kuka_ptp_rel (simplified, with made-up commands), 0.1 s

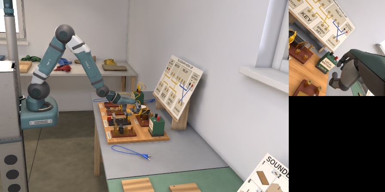R joints 19 19 133 -33 -4, 566 -157 146, 37 -17 -92, 88 -24 40, 12, tips 17 28 107, 17 66 108, 7 44 75. Torso joints 649. Base. Camera 38 -1443 755, 39 86 -33, 92 -39 7

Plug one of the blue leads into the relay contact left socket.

PTP_REL {A1 1.73, A2 1.33, A3 -1.74, A4 1.36, A5 -5.56}
GRIP(11.7)
